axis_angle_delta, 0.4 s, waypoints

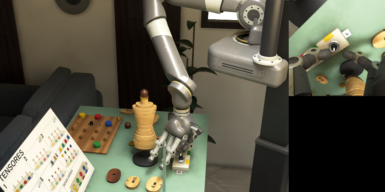R 205 237 67, 0 0 -100, 19 98 0, 25, tips 0 -25 158, 30 122 159, 0 23 160, -30 124 157. Base. Camera -520 1336 981, 56 -69 -45, -78 -63 -1

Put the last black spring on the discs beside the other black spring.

position: 1.0 8.6 0.5; rotation: 0.00 0.00 -1.00 27.0; thumb: 0.0 0.0 0.0; index: 0.0 0.4 -0.4; middle: 0.0 0.0 0.0; ring: 0.0 -0.1 0.1
base: 0.0 0.0 0.0
